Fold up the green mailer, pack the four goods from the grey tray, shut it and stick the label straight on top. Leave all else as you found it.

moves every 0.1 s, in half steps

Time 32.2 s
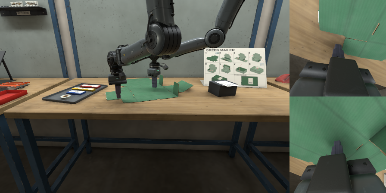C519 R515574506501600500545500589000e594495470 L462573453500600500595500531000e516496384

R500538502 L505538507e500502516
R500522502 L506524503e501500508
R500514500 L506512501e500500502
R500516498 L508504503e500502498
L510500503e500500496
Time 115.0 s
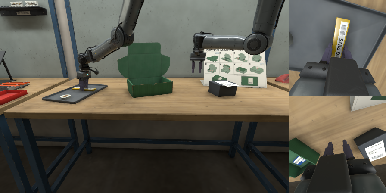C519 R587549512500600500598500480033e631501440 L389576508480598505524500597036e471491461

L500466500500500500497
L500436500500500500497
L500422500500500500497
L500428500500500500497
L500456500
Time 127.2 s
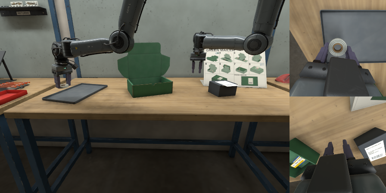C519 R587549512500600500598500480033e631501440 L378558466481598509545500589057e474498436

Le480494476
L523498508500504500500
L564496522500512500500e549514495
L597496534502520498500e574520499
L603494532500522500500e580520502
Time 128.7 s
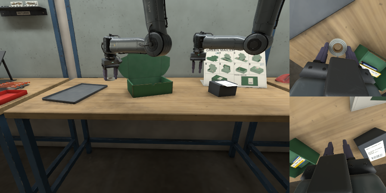C519 R587549512500600500598500480033e631501440 L447553489487598517582501558057e514500419

L597494532500520500500e493492447
L601494536502520498500e485492452
L603494536502522498500
L599492534500522498500
L597498534500520500500
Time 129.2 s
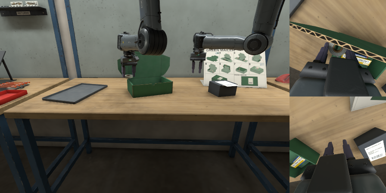C519 R587549512500600500598500480033e631501440 L474551498491598519591500540057e507498406

L593508533500518500500
L566532521500514498500
L531562511
L506584503
L496588500500500500500
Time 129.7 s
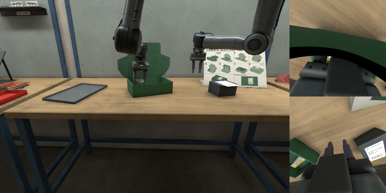C519 R587549512500600500598500480033e631501440 L489563503493598520595500531057e483496405

L496576500
L496554502
L496532502500500500512
hold
hold
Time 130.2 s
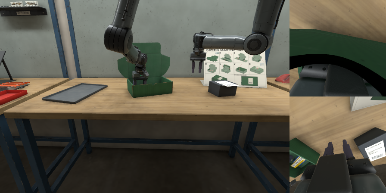C519 R587549512500600500598500480033e631501440 L489576503493598519595500531057e476495409

hold
hold
hold
hold
hold
L500464496
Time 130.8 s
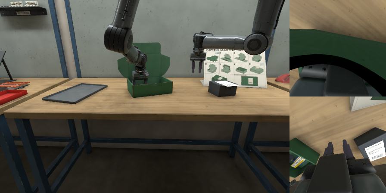C519 R587549512500600500598500480033e631501440 L489575503493598519595500531069e476495409

L503426492
L505412490
L505412492
L503412492500500500500
L501418492
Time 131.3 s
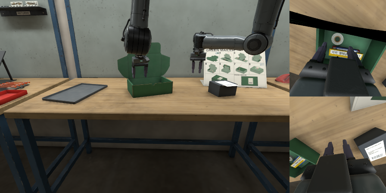C519 R587549512500600500598500480033e631501440 L490551501494598520595500531069e494497402

L501450494
hold
hold
hold
hold
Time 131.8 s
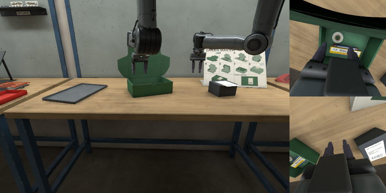C519 R587549512500600500598500480033e631501440 L490547500493598520595500531069e504497403

hold
R500496500 L500496500
R500486500e500486500 L500486500e500486502
R500470500e498468498 L500470500e496468502
R500458500e500458500 L500458500e498458502
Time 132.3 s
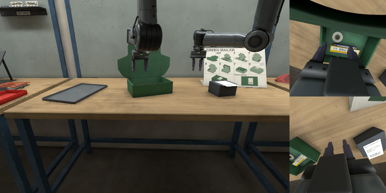C519 R587544512500600500598500480033e631497440 L490542500493598520595500531069e504494403

R500450500e506456505 L500450500e514458503
R500450500e506458505 L500450500e514460503
R500454500e502458502 L502454500e508460501
R498460500e498460500 L498460500e498460500
R500460500e498460500 L498460500e498460500
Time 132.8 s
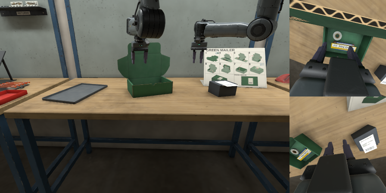C519 R587532512500600500598500480033e632486441 L490529500493598520595500531069e506482404

R500462500e498460500 L500460500e496460500
R500460500e500460500 L502460500e498460500
R500462500e498460500 L500462500e496460500
R500470500e492460495 L500470500e482458496
R500484500e491474493 L500486500e480472496
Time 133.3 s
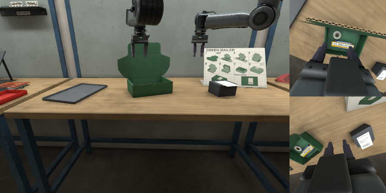C519 R587522512500600500598500480033e632474441 L490519500493598520595500531069e504471403

hold
hold
hold
hold
hold
R500500500 B499500504
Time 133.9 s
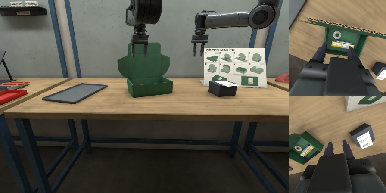C519 R587522512500600500598500480033e631473440 L490520500493598520595500531069e503470403

B498501513
B497501524
B496501534
B495502544
B494502553
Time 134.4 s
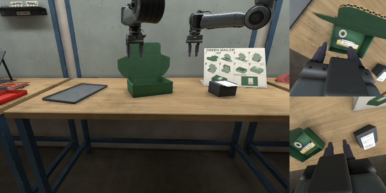C519 R576522513500600500600500490033e628473445 L481520490492598519591500541069e505470395

B493501561
B492501568
B491502572
B491502575
B491503577
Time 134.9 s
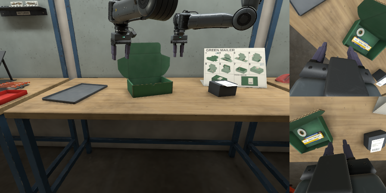C519 R550522508500600500599500516033e618473457 L465520462487598516577500563069e512470377

B491503577
B491503575
B491503572
B492503567
B493503560
